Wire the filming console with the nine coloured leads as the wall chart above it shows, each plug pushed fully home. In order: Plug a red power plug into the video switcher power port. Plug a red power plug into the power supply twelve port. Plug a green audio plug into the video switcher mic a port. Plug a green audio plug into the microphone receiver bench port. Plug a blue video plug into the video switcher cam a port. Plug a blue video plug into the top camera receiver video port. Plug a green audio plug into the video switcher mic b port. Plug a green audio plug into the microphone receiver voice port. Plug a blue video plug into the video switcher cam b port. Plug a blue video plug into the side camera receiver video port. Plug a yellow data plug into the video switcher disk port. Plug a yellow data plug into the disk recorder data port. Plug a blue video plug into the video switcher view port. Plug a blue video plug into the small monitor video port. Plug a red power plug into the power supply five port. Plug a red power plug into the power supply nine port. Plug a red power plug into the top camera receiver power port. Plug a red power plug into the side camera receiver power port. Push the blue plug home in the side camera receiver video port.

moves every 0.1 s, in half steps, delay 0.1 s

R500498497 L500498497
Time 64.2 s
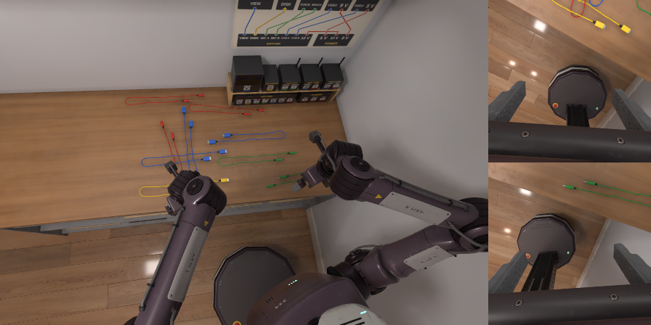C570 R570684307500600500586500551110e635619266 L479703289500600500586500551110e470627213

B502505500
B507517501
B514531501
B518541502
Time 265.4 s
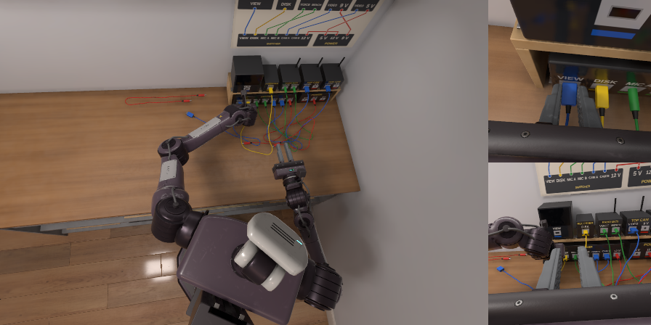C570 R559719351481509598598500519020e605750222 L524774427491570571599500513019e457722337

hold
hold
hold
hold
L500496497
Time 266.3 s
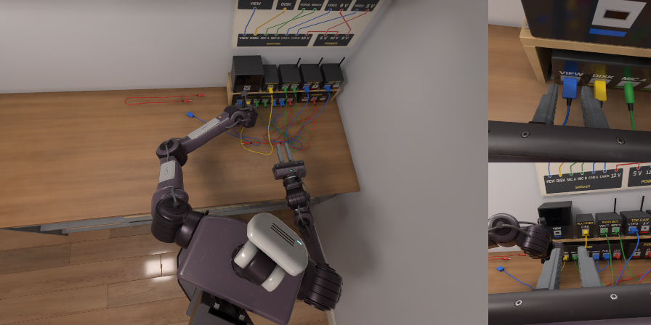C570 R559719351481509598598500519020e605750222 L524769422490570570599500514029e456724336

L480460439500480500500
L458470434500470500500
L434484443500464500500
L417494456501464502500
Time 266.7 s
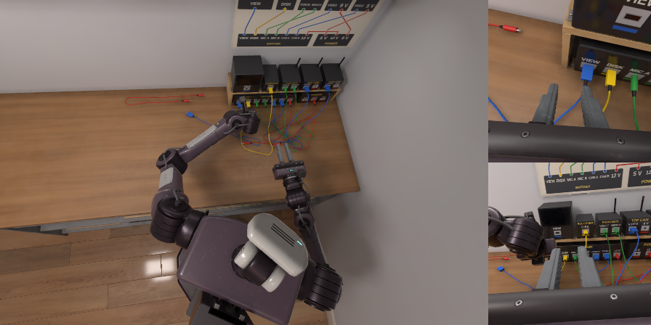C570 R559719351481508598598500519020e605750222 L515762409477570567594499533029e455735327

L410500470500464503500
L407502477498464501500
L405502481500464500500
L405500486500464500500e483514478
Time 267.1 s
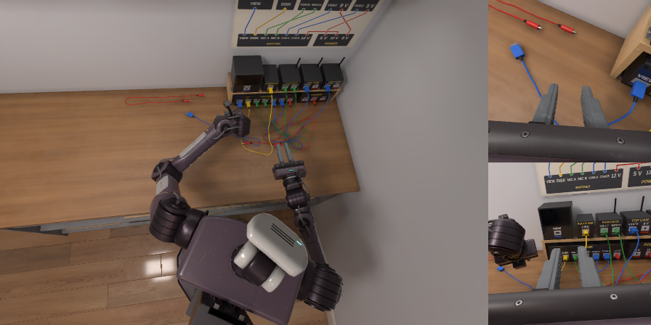C570 R559719351481509598598500519020e605750222 L495763403460570559582499557029e449740320

L405500493498464501500e488508484
L410502502498464501500e487502493
L415502519500466500500e492492509
L425504534501466502500
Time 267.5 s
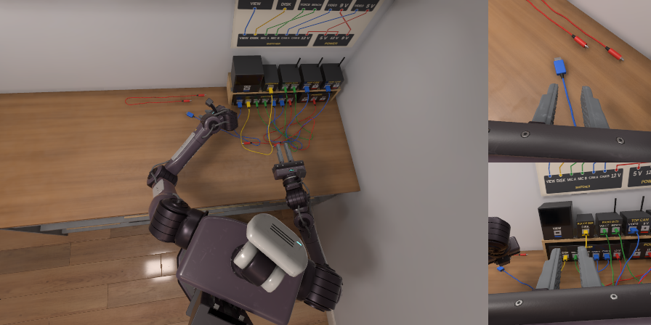C570 R558719351481509598598500519020e605750222 L475763404446571545564500577029e446741318

L440514537501468502500
L456528532500474500500
L474532518500484500500
L485528507500492500500
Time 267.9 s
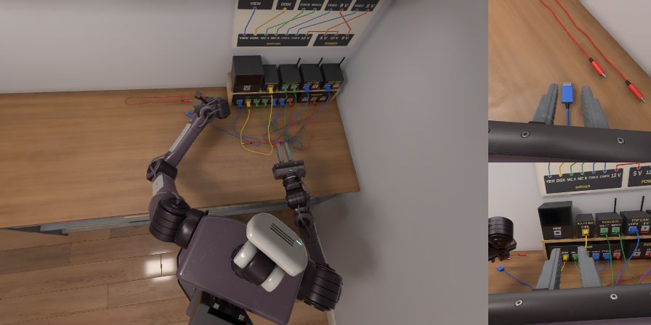C570 R558719351481509598598500519020e605750222 L465769412438571534548500588029e446736323

L494516499
L499504498
hold
hold
L496516498500496500500
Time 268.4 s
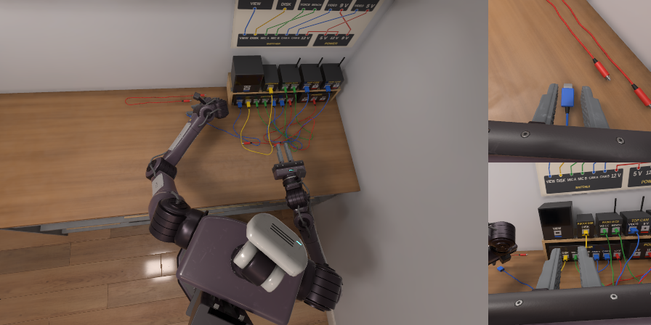C570 R558719351481509598598500519020e605750222 L464771412437571533547500588029e446736323

L494536499500492500500
L494540499
L497532500502498499500
L499522498
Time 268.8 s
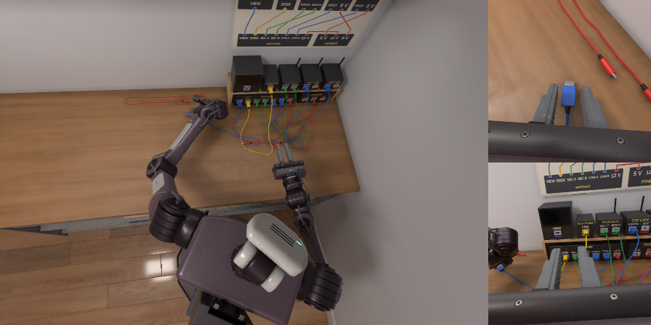C570 R559719351481509598598500519020e605750222 L463779412436571531544500590029e446735324

L500512497
L500504497
hold
L500498497500500500471
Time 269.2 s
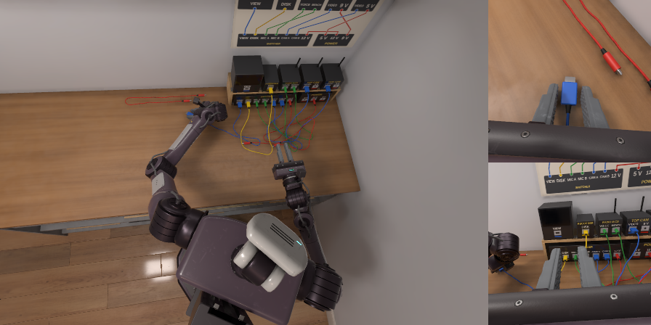C570 R558719351481509598598500519020e605750222 L463781412437571531543500590029e446735324

L500498497
hold
hold
hold
hold
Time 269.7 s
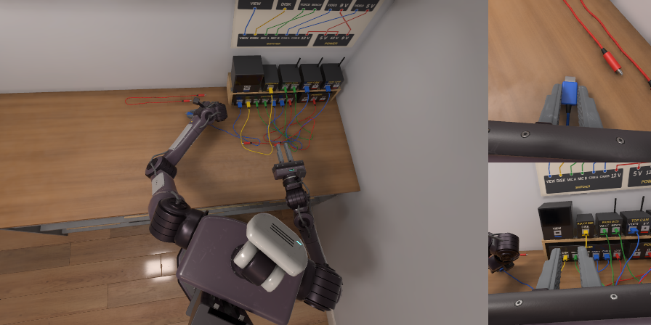C570 R558719351481509598598500519020e605750222 L463782412437571531543500590019e446735324

hold
hold
L499480496
L501460494501502502500
L508446488501508502500
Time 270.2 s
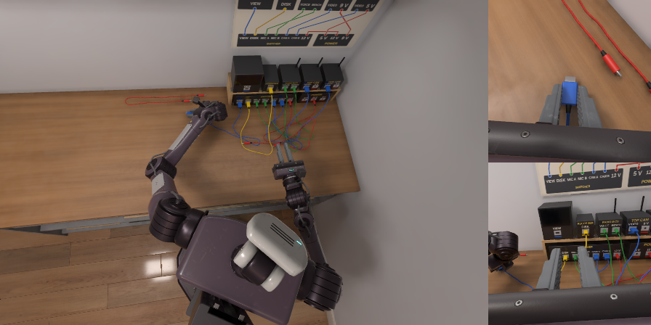C570 R558719351481509598598500519020e605750222 L463778412437571531544500590019e445736323

L515440478500514500500
L530444461500516500500
L542450446500518500500
L548460439500518503500e514530469
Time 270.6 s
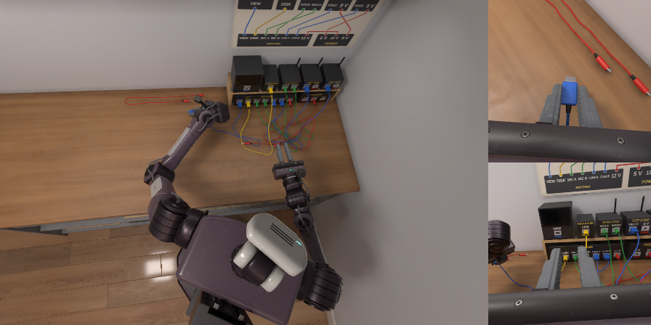C570 R558719351481509598598500519020e605750222 L469766404441571539555499583019e444740317

L550466437500518503500
L548470439500518500500
L545472441500516500500
L538478452500514500500e505510483
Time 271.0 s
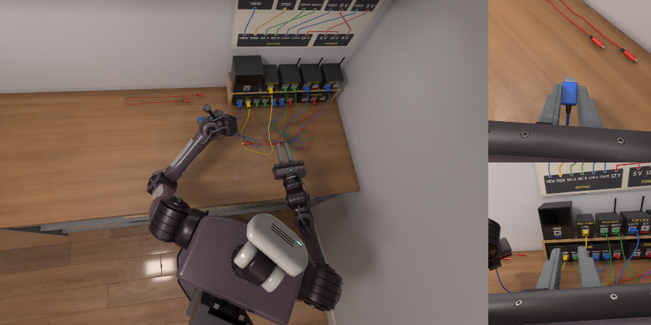C570 R559719351481508598598500519020e605750222 L480759391447570547566499575019e446746310

L528484465498510501500e489498496
L515490480e485492504
L505496493500502500500e495496504
hold
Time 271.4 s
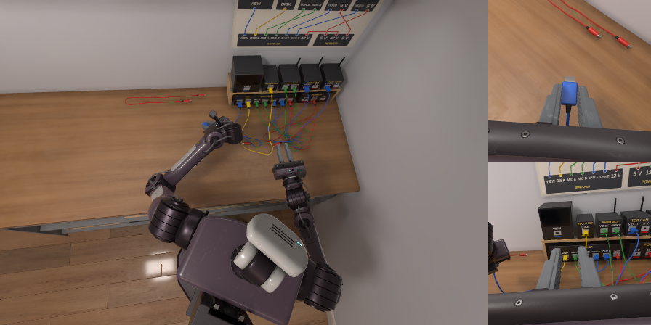C570 R559719351481509598598500519020e605750222 L484757387449570549570500572019e445746310

hold
hold
B498502493
B495506479
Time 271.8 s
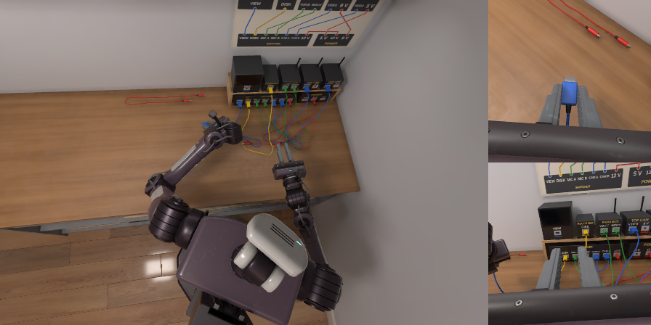C570 R559719351482509598598500519020e604750221 L485757387449570550570500571019e445746310

B491512462
B487517448
B485519439
B484520435
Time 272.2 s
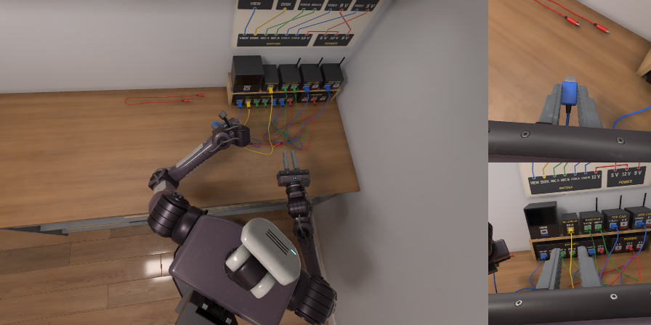C570 R567719340496508600600500504020e593750206 L499757387457570557580500560019e448746317

B485520437
B487518444
B489514456
B493509471
